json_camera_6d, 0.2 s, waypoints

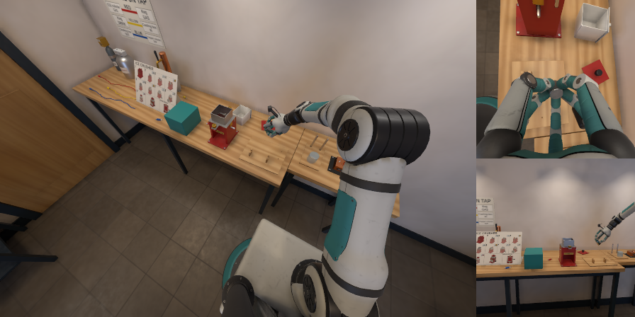R 171 -163 882, -43 11 89, 90 2 43, 18, tips 0 -17 145, 16 -5 145, 10 14 145, -10 14 145, -16 -5 144. Base. Camera 839, 0 -55 -83
{"arm": {"position": [0.171, -0.163, 0.882], "rotation": [-0.027, -0.994, 0.110, 0.900, 0.024, 0.435], "gripper": 0.018, "thumb": [0.000, -0.017, 0.145], "index": [0.016, -0.005, 0.145], "middle": [0.010, 0.014, 0.145], "ring": [-0.010, 0.014, 0.145], "little": [-0.016, -0.005, 0.144]}, "base": [0.000, 0.000, 0.000]}

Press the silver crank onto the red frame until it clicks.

{"arm": {"position": [0.129, -0.168, 0.901], "rotation": [0.200, -0.971, 0.134, 0.784, 0.241, 0.572], "gripper": 0.003, "thumb": [0.000, -0.006, 0.138], "index": [0.002, 0.001, 0.136], "middle": [0.000, 0.000, 0.135], "ring": [0.003, 0.001, 0.134], "little": [-0.001, 0.001, 0.135]}, "base": [0.000, 0.000, 0.000]}
